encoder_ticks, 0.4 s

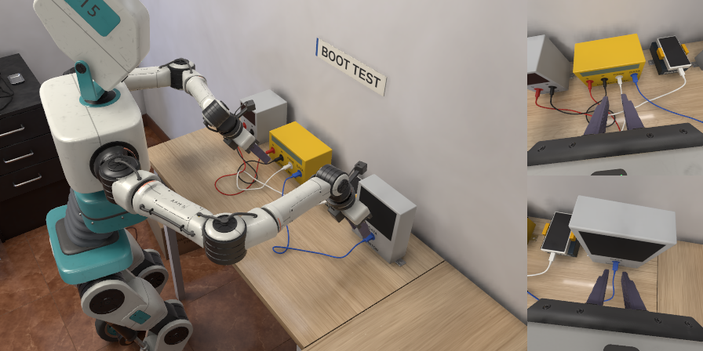R joints 91 67 -92 84 -94 61 10, 603 -436 104, 47 7 -88, 14 -99 0, 30. L joints 83 4 -85 99 -132 101 96, 505 -40 114, 58 7 -81, 13 -99 0, 30. Torso joints 331. Base. Camera -68 -1217 1109, 34 69 -63, 90 -44 0
3083,2813,1002,3001,979,2741,2159,30,2989,2090,1078,3170,542,3198,3145,30,331,0,0,2048

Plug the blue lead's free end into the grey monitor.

3130,2881,1032,3085,987,2820,2171,30,2989,2089,1078,3170,542,3198,3145,30,331,0,0,2048
